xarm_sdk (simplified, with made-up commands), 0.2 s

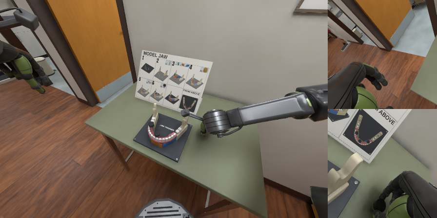R 414 -208 892, 0 0 -100, 87 -50 0, 10, tips 15 29 124, 15 64 125, 7 44 69, -10 40 61, -21 39 55. L 434 370 1156, 1 1 -100, -86 -50 -2, 40, tips 15 -19 125, 24 -74 126, 6 -74 125, -10 -40 66, -22 -39 59. Base. Head -3 44. Camera 104 -3 1354, 72 -3 -70, -5 -100 0
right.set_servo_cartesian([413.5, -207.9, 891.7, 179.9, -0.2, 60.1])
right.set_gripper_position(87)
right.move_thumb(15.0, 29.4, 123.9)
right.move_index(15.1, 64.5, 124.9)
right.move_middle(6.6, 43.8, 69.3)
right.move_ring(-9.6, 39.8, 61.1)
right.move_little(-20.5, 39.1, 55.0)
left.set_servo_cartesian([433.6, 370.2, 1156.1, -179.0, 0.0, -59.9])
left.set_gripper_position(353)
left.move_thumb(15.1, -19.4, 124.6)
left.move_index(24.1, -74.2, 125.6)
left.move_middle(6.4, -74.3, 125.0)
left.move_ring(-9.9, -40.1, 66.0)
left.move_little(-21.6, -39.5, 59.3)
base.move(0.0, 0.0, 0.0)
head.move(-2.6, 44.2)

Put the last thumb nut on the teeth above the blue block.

right.set_servo_cartesian([413.5, -207.7, 896.8, 179.9, -0.2, 60.1])
right.set_gripper_position(0)
right.move_thumb(16.1, 43.1, 119.9)
right.move_index(16.8, 51.6, 121.0)
right.move_middle(6.6, 43.8, 67.1)
right.move_ring(-9.6, 39.9, 59.1)
right.move_little(-20.6, 39.1, 53.3)
left.set_servo_cartesian([433.7, 370.4, 1156.0, -179.0, 0.1, -59.9])
left.move_thumb(15.3, -19.2, 124.6)
left.move_index(24.0, -74.6, 125.5)
left.move_middle(6.3, -75.0, 125.8)
left.move_ring(-9.9, -40.5, 65.8)
left.move_little(-21.6, -39.6, 59.1)
base.move(0.1, 0.0, 0.0)
